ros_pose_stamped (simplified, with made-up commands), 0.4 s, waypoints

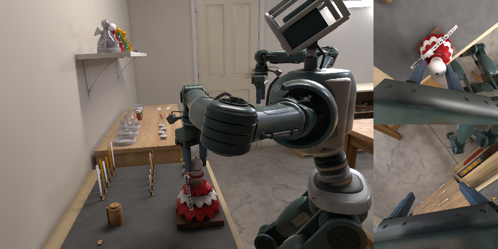R 248 -397 1068, 0 0 -100, 0 100 0, 110. L 322 273 984, 1 -1 -100, -42 -91 0, 48. Base. Camera 25 931 1306, 42 -87 -26, -90 -42 -5
right_pose: {position: {x: 0.2482, y: -0.3971, z: 1.0679}, orientation: {x: 0.001, y: 1.000, z: 0.000, w: 0.000}}
right_gripper: {position: 0.1100}
left_pose: {position: {x: 0.3219, y: 0.2734, z: 0.9841}, orientation: {x: 0.976, y: -0.217, z: 0.006, w: 0.003}}
left_gripper: {position: 0.0481}
base: {forward: 0.0000, left: 0.0000, turn_left: 0.000}

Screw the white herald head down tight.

right_pose: {position: {x: 0.2482, y: -0.3972, z: 1.0677}, orientation: {x: 0.001, y: 1.000, z: 0.000, w: 0.000}}
left_pose: {position: {x: 0.3222, y: 0.2717, z: 0.9847}, orientation: {x: 0.976, y: 0.220, z: 0.006, w: 0.005}}
base: {forward: -0.0001, left: -0.0002, turn_left: 0.000}
